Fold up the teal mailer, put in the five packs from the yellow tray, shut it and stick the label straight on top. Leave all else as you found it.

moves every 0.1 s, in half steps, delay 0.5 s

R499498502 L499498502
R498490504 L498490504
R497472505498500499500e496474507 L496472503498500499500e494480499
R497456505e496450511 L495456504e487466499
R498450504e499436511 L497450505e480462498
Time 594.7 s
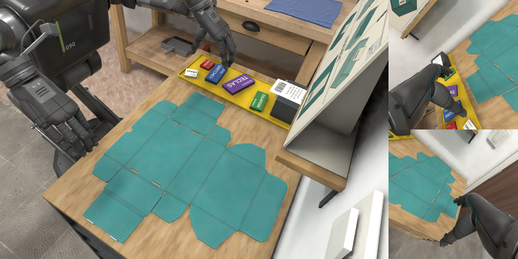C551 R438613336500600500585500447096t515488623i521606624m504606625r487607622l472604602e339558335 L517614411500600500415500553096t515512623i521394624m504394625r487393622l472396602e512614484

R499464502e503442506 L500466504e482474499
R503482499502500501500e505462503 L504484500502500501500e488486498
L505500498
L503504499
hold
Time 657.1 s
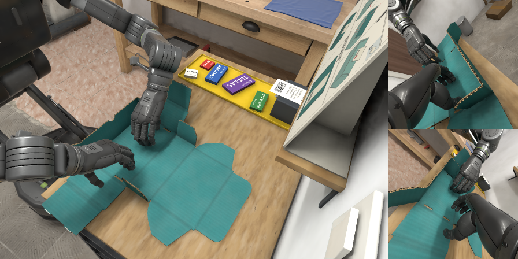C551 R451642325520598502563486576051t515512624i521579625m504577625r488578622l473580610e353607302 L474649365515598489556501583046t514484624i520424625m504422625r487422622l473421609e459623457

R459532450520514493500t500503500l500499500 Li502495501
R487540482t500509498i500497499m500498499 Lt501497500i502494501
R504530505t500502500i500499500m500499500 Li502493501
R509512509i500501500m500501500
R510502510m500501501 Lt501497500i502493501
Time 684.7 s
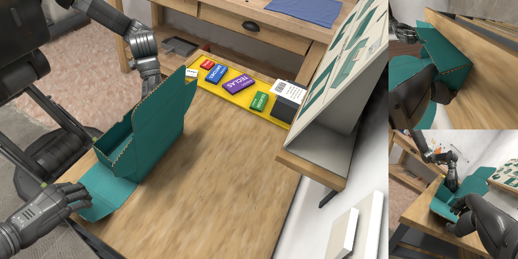C551 R439641307526588539551453572029t515525624i521569625m504569625r488569622l473572609e348611301 L488646376569570481548475584005t511461622i521441624m505442624r488443620l472442608e454636472

R508500514i500495500m500495500r500495500l500495500
R505512507t500501500i500498500m500498500r500496500l500495500
R501516503t501507499m500500499r500496500
R499510497t501511498i500497499m500500499l500497500
Rt501514496i500495498m500499499
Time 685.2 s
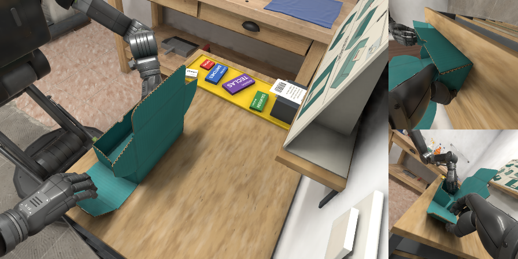C551 R441638311526588539551453572024t515527624i521566625m504566625r488566622l473568609e349610301 L488646376569570481548474584005t511461622i521441624m505442624r488443620l472442608e454636472

Rt501512497i500495498
Rt501509498i500496499m500497500r500498500l500498500
Rt500505499
Rt500504499i500497500m500497500r500497500l500498500
Rt500504499m500497500l500498500
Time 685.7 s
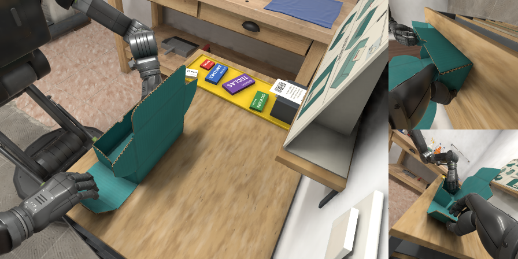C551 R442640312526588539551453572015t516532624i521561625m504564624r488560622l473562609e349611301 L488646376569570481548474584005t511461622i521441624m505442624r488443620l472442608e454636472

Ri500497500r500497500l500498500
R503496504497498501500t501505498i500497499r500498499l500498500
R507482508490492506500t501506498i500496499m500498500r500497499l500497500
R513462518482486513500t501507498
R521442532475488516500r500498499
R526432544473496515500i499496499m500499500e534442500
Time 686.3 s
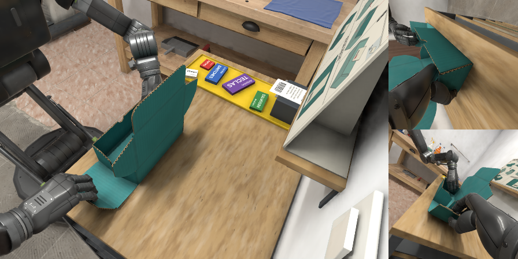C551 R442640312526588539551453572001t516541622i521556624m504559624r487558622l473559609e349611301 L488646376569570481548474584005t511461622i521441624m505442624r488443620l472442608e454636472

R534432555473500515500t500508497i499495498m500498499e538440505
R538438564474500513500e546444512
R544454574476500514500r501500500e559452521
R546466578476500514500i500495499m500499500e560454528
R543480572477500512500l501498499
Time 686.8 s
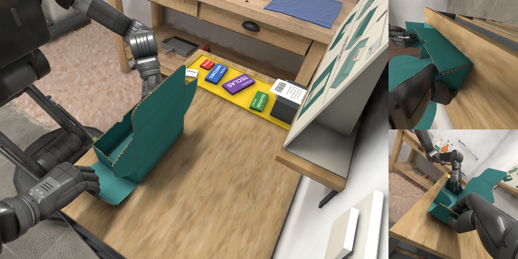C551 R444632316516595528549468581000t516541622i521555624m504557624r487556621l472557610e356603302 L488646376569570481548475584005t511461622i521441624m505442624r488443620l472442608e454636472

R534490558481500510500t501506498i500497499l501498499
R520496534490502506500t500502499i500499499m500500499l500499500
Rt500499500i500501500m500501500r500501500l500501500
R501496503t500499500i500502500m500502500
Rt500499500i500503500m500503500r500503500l500502500
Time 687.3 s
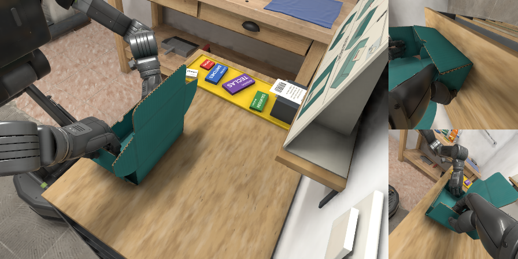C551 R454620332503600507551493586000t516541622i521555625m504556624r488557621l472558610e370590307 L488646376569570481548475584005t511461622i521441624m505442624r488443620l472442608e454636472

Rt500499500i500503500m500503500r500503500l500502500
Rt500495500i500506500m500506500r500508500l500505500
Rt500492501i500507501m500506501r499508500l500510499
Rt500490501i500506501m500506501l501507499
R502500501t500491501i500504501
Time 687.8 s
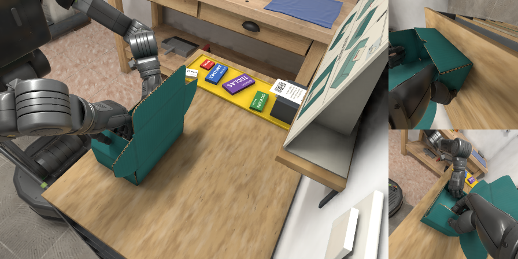C551 R457620337499600500552500586003t515538623i521556625m504557624r488557621l472560610e374588310 L488646376569570481548475584005t511461622i521441624m505442624r488443620l472442608e454636472

Rt500493500l500501500
Rt500496500
R502498501i500501500
Rt500500501
R499494497t500502501
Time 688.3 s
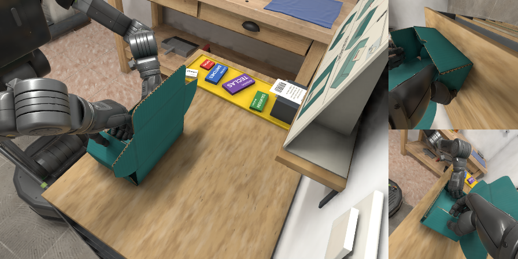C551 R457620338499600501552500586021t515528624i521564625m504565625r487567621l473569609e374588309 L488646376569570481548474584005t511461622i521441624m505442624r488443620l472442608e454636472

R490478481505504496500t500503501
R481458464511506492500t500504500
R480450466510506494500l500499500
R484456475506504497500t500503499
R483470465515506490500
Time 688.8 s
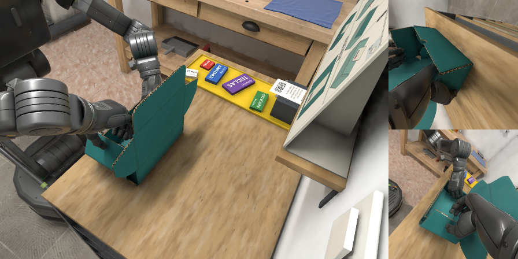C551 R457620338499600501552500586028t515522625i521566625m504566625r487567621l473569609e374588309 L488646376569570481548474584005t511461622i521441624m505442624r488443620l472442608e454636472

R474484444527512480500e438526468
R466494429536514476500e424540465
R466494433534514475500
R479498459522508485500
hold
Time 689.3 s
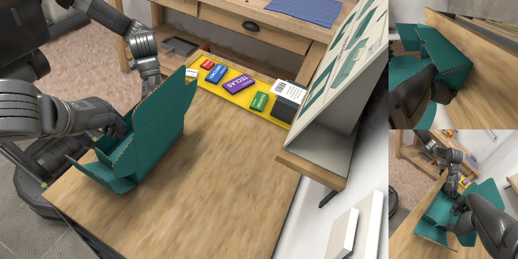C551 R453610331504600507555492583024t515527625i521566625m504566625r487567621l473569609e367587305 L488646376569570481548474584005t511461622i521441624m505442624r488443620l472442608e454636472

hold
L502526508
hold
R487510482506502494500t500494500i500506500m500506500r500506500l500506500
R461526446514504483500t500489500i500511500m500511500r500511500l500511500
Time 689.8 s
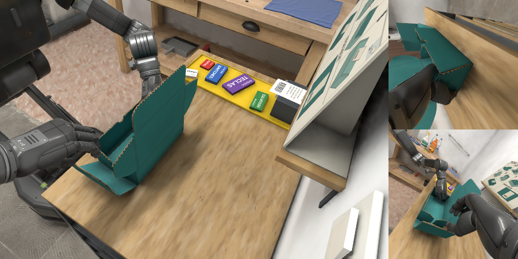C551 R447608318523593529558463572023t515527624i521566626m504566625r487567621l473569609e353595300 L488646376569570482548474584005t511461622i521441624m505442624r488443620l472442608e454636472

R451558432522506476500
R464596448525506471500e436574499
R489624483525504471500e459584512
R507634508523506471500e478598524
R522602526516502475500t500496500i500504500m500504500r500504500l500504500e504590530
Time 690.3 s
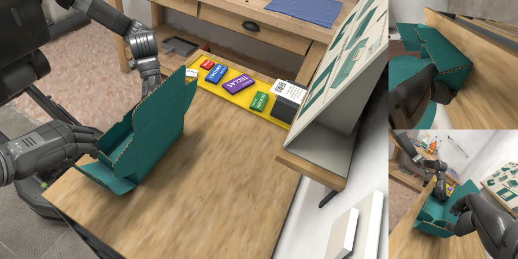C551 R445609316526591531558460571029t515525624i521569626m504569625r487570621l473571609e349598299 L488646376569570481548474584005t511461622i521441624m505442624r488443620l472442608e454636472

R536540538502494480500t500494500i500506500m500506500r500506500l500505500
R542490544490488485500t500495500i500505500r500504500l500505500
R544478549485488485500t500495500i500504500m500505500r500504500l500504500
R541484550487490486500i500503500
R542486553488490484500t500498500i500503500
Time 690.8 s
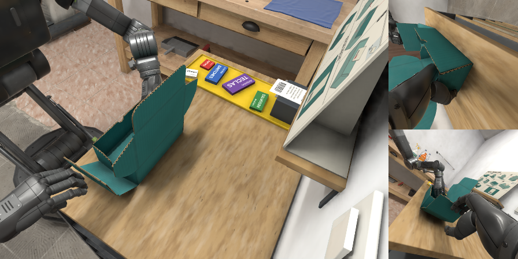C551 R440635309549574547547433557045t515517624i521577626m504577625r487578621l473579609e340620302 L488646376569570481548474584005t511461622i521441624m505442624r488443620l472442608e454636472

R542490553488490484500
R542492553488490484500i500502500
R535494549485492485500t500503500i500499500r500498500l500498500e525498509
R524496543481496485500t500510500i500496500m500498500
R516500536478500486500t501518499i500491500m500496500r500495500l500495500
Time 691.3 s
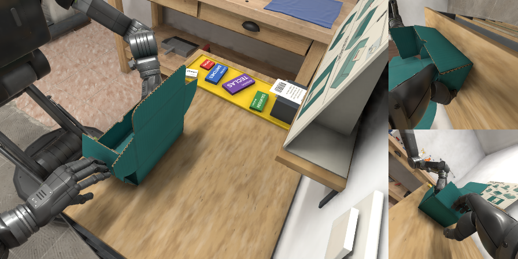C551 R451634320555570546532432566059t515509624i521584625m504584625r487584621l473587609e349622305 L488646376569570481548474584005t511461622i521441624m505442624r488443620l472442608e454636472

R514506533475502486500t502528495i500485498m500492499
R512510525473504487500t502525494i500485498m500490499r500494500l500495500
R506516517469506490500t501516496r500493500l500494500
R503520515468506492500t501509498i500497500m500497500
R504526514469508494500t502501500i500502500m500502500
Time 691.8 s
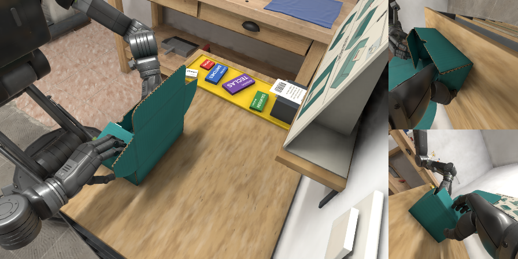C551 R459633331562568540518438576053t515515624i521582625m504584625r487583621l473585609e354623307 L488646376569570481548474584005t511461622i521441624m505442624r488443620l472442608e454636472

R505530512471510495500t503496501i500505501m500504501
R506534510473510499500
R504530505476512498500
R504524497479512497500t502504500i501496500m500497500r500497500l500496500e487484491
R503520495484512500500t501506500i501494500e491484491
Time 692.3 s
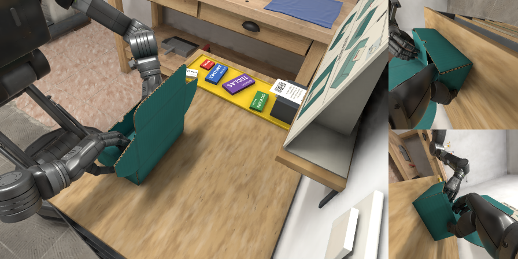C551 R460635333570569519518458589029t513528622i520571624m504574624r487574621l473576609e350622305 L489646377569570482548474584005t512462622i521441624m505443624r488443620l472442608e454636472

R503516495486512504500t500506499i500494499
R503514495491508504500t500507499i500493499m500497500r500497500l500498500
R502510492t500507499i500493499m500496500r500497500l500498500
R503508490t500506499i500493499
R503508490t500507499i500491499m500496500r500498500l499497500
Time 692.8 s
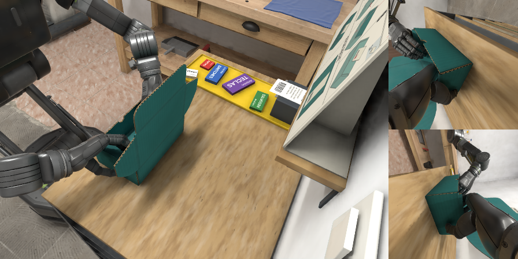C551 R461642333572569497526477594036t516524623i521576625m504576625r487572621l473574609e347619303 L489646377569570482548474584005t512462622i521441624m505443624r488443620l472442608e454636472

R506510489t500507498i500489498m500496499r500498500
R507512488t500508498i500488498r500497500l500497500
Rt501509497i499487497m500497499
R505512491t501509497i499486497m500497499l500498500
R505518491t501510497i499486497m500497499r500499500
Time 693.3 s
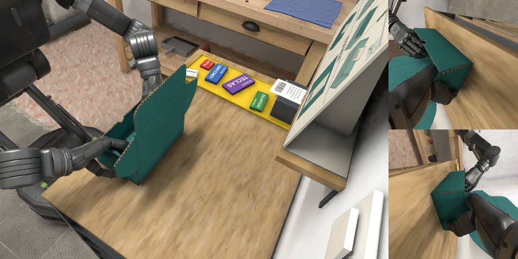C551 R461644332571570490531482594025t516531623i521573625m504571625r487568621l473571609e347618303 L489646377569570482548474584005t512462622i521441624m505443624r488443620l472442608e454636472

R505526491t501511497i499486497m500497499
R505536491t501512497i499486497m500497500
R505546491498500499500t501514495m500496499r500499500l500499500
R505550491t502516495i500486497 L501526503
R505550491t502517494i500486497m500496499r500498500l500498500
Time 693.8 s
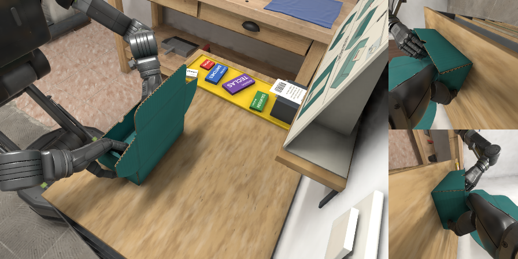C551 R462644331570571490531482593020t516534622i521571625m504567624r487565621l473567609e347618303 L488646377569570482548474584005t512462622i521441624m505443624r488443620l472442608e454636472

Rt503518493i500486496m500496499
R505548491t504518493
Rt504519493i499487496m500497499
Rt504520492i499487496m500497499
Rt504521492
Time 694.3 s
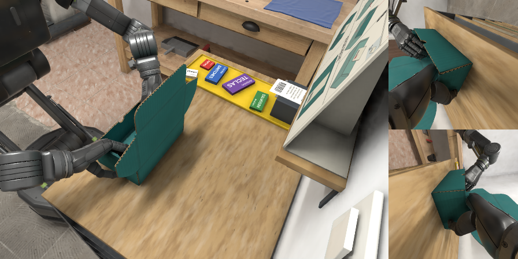C551 R462645331569572490533481593015t514535622i521567625m504565624r487564621l472566609e348618303 L488646377570570482548474584005t512462622i521441624m505443624r488443620l472442608e454636472

R505548491495494493500t504520492
Rt504517494i500489497
R506550494t504515495i500490497m500498500
Rt504514495i500491497m500499500
Rt504513496i499492498
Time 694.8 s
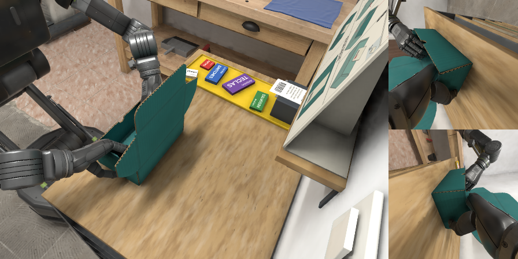C551 R461645331568573489534482592012t513536622i521565625m504564623r487563621l472565609e348618303 L488646377569570482548474584005t512462622i521441624m505443624r488443620l472442608e454636471

Rt504512496
hold
Rt503511497
Ri500493498
hold
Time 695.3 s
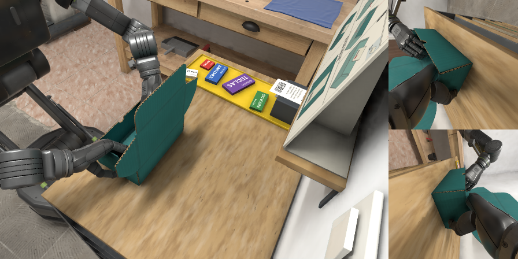C551 R461645331568573489535482592012t513536622i521564624m504563624r487563621l472565609e348618303 L488646377569570482548474584005t512462622i521441624m505443624r488443620l472442608e454636471

hold
Rt505520492i499489496m500497499
Rt505523490i499487495
Rt505525489i499485495m500494498r500498500l500498500
hold
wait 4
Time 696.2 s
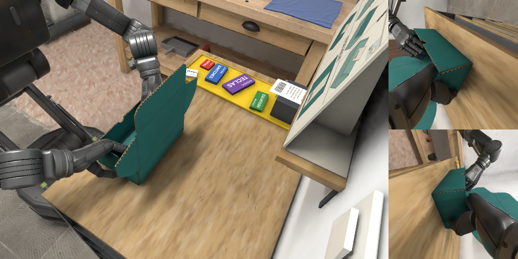C551 R461645331568573489535482592010t513537621i521563624m504562623r487563621l472565609e348618303 L488646377569570482548474584005t512462622i521441624m505443624r488443620l472442608e454636471

R506550494
Rt505519493i499490497m500498500
Rt504516495i499492498m500499500
Rt504513496i500494498m501500500
Rt504511497i500495498
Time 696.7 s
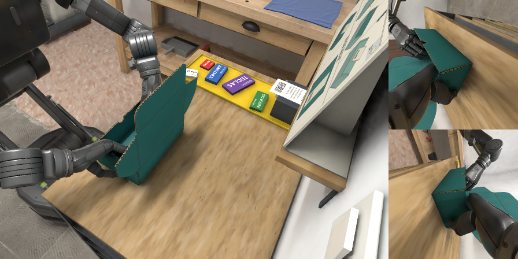C551 R461645331567573488535482592008t513537621i521561624m504560623r487561621l472563609e348618303 L488646377569570482548474584005t512462622i521441624m505443624r488443620l472442608e454636471

Rt504510497m500501500
Rt504509498i499496499
Rt503509498
hold
Rt503509498i500496499
Rt503508498i500497499
Rt504517494i500492497m500498499
R504552493t505525489i500488495m500496499
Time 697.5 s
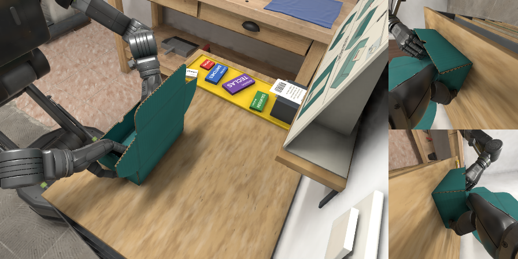C551 R462645331568573489535482592010t513536622i520561624m504562624r487561621l472563609e348618303 L488646377570570482548474584005t512462622i521441624m505443624r488443620l472442608e454636471

Rt505526488i500488495
Rt505527488i499488496m500496499r500498500l500498500
hold
hold
hold
hold
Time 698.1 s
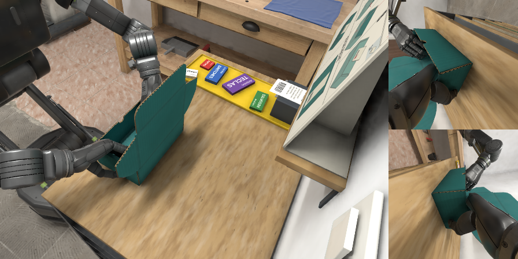C551 R462645331568573489535482592008t513536622i521559624m504560623r487561621l472563609e348618303 L488646377570570482548474584005t512462622i521441624m505443624r488443620l472442608e454636471

hold
Rr501496499l500499499
hold
R506546497494494494500 L504524502t505479491i499512496m500505498r500501500
R509540500484504500500 L504516500t502493498i500504499m500502500
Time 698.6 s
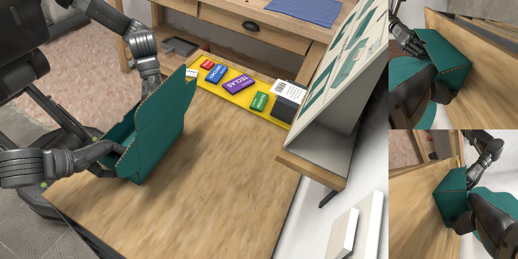C551 R461646331567573488536483592004t512538621i520557624m504558623r487559621l472561610e348618303 L488646377570570482548474584005t512462622i521441624m505443624r488443620l472442608e454636471

R514534503473514508500 L507506499t500501500i500499500m500499500r500499500l500499500
R517528507467520514500 L511496497t500501500r500498500l500498500
R518522508467524514500 L513490498t500501500i500498500m500498500r500497500l500497500
R513520505477518508500 L506488497t500501500i500498500m500497500r500496500l500497500
R505518503 Lt500506500i500494500m500494500r500493500l500493500
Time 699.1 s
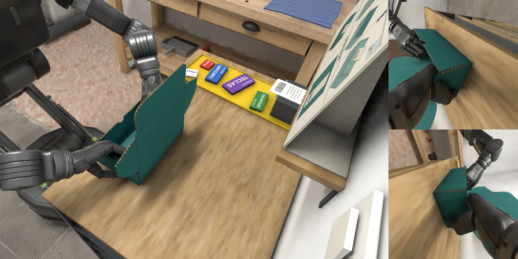C551 R461646331567573488535483592004t512539621i520557624m504559623r488559622l472561609e348618303 L488646377570570482548474584005t512462622i521441624m505443624r488443620l472442608e454636472

Lt501511500i500492500m500491500r500491501l500490501
L497494501t502512500i500494500m500492501r500492501
L484460512t502507501i500497501
L473426524498500504500t502501501l500498500
L476426528489500517500r500499500
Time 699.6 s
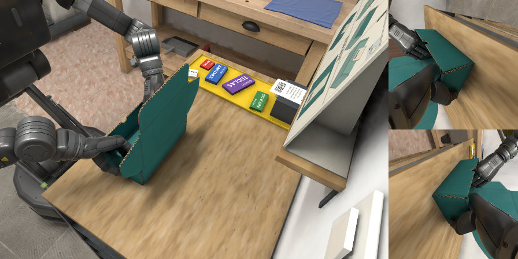C551 R464646331555575462550506586004t511540621i520558624m504559623r488558622l472560609e354611303 L490645377569571484548472583011t512466623i521438625m505441624r488441620l473439608e455634471

L488452525479500530500
L498470524474500538500
L500472525471500541500
L500472525471500541500
L498474524476498539500
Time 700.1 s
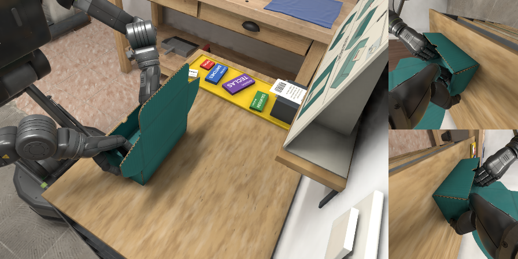C551 R464646331556574461551507586004t511540621i520559624m504559623r488559622l472560609e354611303 L486635379568571483548474584031t515477624i521431626m504431625r488431621l473429609e458630471

L495480518503494540500
L491490511531492542500
L487492507548492545500
L489496508549494543500
L493496505533496527500
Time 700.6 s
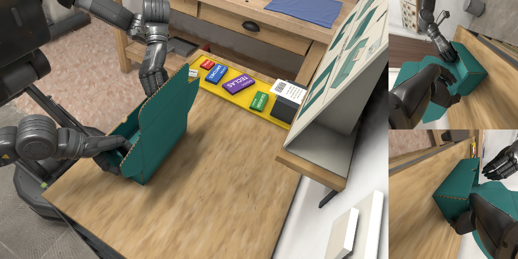C551 R464646331556574461551507586004t511540621i520559624m504559623r488559622l472560609e354611303 L484626385542584464551511585029t515476624i521431626m504431625r488431621l473428609e456633478

hold
L499500502
L501500503500500500500
hold
B504502500
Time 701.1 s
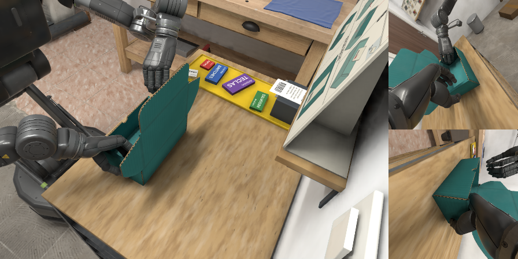C551 R464646331556574461551507586004t511540621i520559624m504559623r488559622l472560609e354611303 L480625389509599493542503591029t515476624i521431626m504431625r488431621l473428609e462621467

B514508500
B529516500
B541523500
B547526501
B545525501
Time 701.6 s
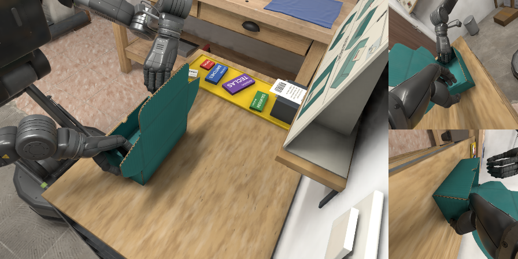C551 R464646331556574461551507586004t511540621i520559624m504559623r488559622l472560609e354611303 L480624389508600495542501591029t515476624i521431626m504431625r488431621l473428609e462621467

B536519500
B522512500
hold
hold
Rt507525489i500485495m501494499r500496498
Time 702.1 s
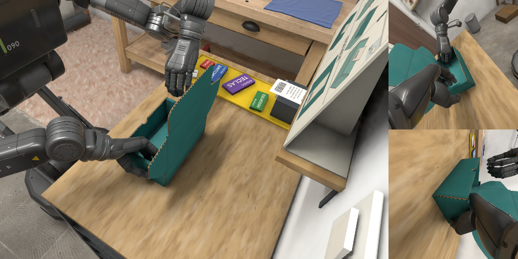C551 R484647330556574461551507586004t511540621i520558624m504559623r488558622l472560609e377611302 L501625389507600495541501591029t515476624i521431626m504431625r488431621l473428609e484621467

hold
hold
hold
hold
hold
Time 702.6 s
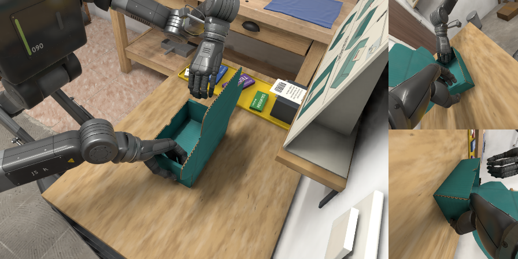C551 R493647330556573461551507586004t511540621i520559624m504560623r488559622l472560609e383611302 L508624388508600495542501591029t515476624i521431626m504431625r488431621l473428609e490621467

R500498500500500500500 Lt500501500i500499500
Lt500508502i500490502m500495502r500504499l500501500
R500500500 Lt500520502i501477502m500483503r501517488l502512496
Rt506526488m500494497r500497499 Lt500530500i502472500m501472502r502530467l506528482
Lt500528497i502476497m502469499r502525455l506531464
Lt500519496i502485496m502478497r501512461l504520459
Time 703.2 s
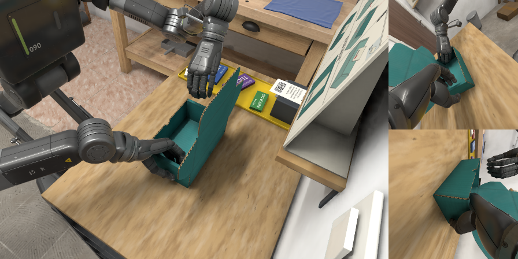C551 R493647330556574461551507586004t512540622i520559624m504559624r487558621l472560609e383611302 L509625388508600495542501591029t515476624i521431626m504431625r488431621l473428609e490621466

Lr501501477l500505471
Lr500499494l501500488
Lt500501500m500499500r500500498
Li500499500r500500498l501500496
Lr500499497l500499497
